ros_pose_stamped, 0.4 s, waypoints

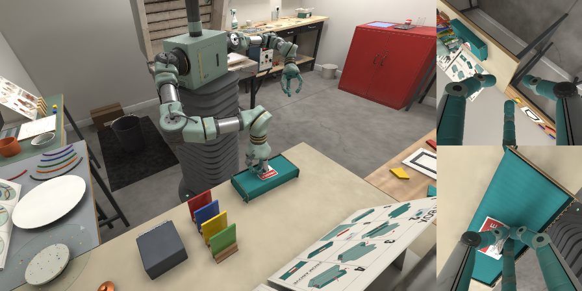R 533 -235 929, 7 -2 -100, -94 34 -7, 1, tips 0 -11 146, 6 3 146, -7 3 146. L 424 260 1048, 43 -61 -67, -38 55 -75, 47, tips 0 32 146, 28 -16 146, -27 -16 146. Base. Camera 822 -765 1549, -53 57 -63, 77 64 -7
right_pose: {position: {x: 0.5334, y: -0.2352, z: 0.9295}, orientation: {x: -0.574, y: 0.818, z: -0.028, w: 0.022}}
right_gripper: {position: 0.0006}
right_thumb: {thumb_x: 0.0000, thumb_y: -0.0109, thumb_z: 0.1459}
right_index: {index_x: 0.0057, index_y: 0.0028, index_z: 0.1462}
right_middle: {middle_x: -0.0071, middle_y: 0.0030, middle_z: 0.1461}
left_pose: {position: {x: 0.4240, y: 0.2600, z: 1.0479}, orientation: {x: -0.273, y: 0.871, z: -0.389, w: 0.122}}
left_gripper: {position: 0.0471}
left_thumb: {thumb_x: 0.0000, thumb_y: 0.0318, thumb_z: 0.1463}
left_index: {index_x: 0.0275, index_y: -0.0155, index_z: 0.1463}
left_middle: {middle_x: -0.0271, middle_y: -0.0156, middle_z: 0.1463}
base: {forward: 0.0000, left: 0.0000, turn_left: 0.000}

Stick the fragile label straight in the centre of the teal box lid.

right_pose: {position: {x: 0.5230, y: -0.2325, z: 0.9230}, orientation: {x: -0.574, y: 0.818, z: -0.016, w: 0.010}}
right_gripper: {position: 0.0143}
right_thumb: {thumb_x: 0.0000, thumb_y: -0.0168, thumb_z: 0.1459}
right_index: {index_x: 0.0131, index_y: 0.0078, index_z: 0.1459}
right_middle: {middle_x: -0.0140, middle_y: 0.0081, middle_z: 0.1460}
left_pose: {position: {x: 0.4239, y: 0.2601, z: 1.0479}, orientation: {x: -0.273, y: 0.871, z: -0.389, w: 0.122}}
left_gripper: {position: 0.0470}
left_index: {index_x: 0.0276, index_y: -0.0156, index_z: 0.1462}
left_middle: {middle_x: -0.0265, middle_y: -0.0165, middle_z: 0.1467}
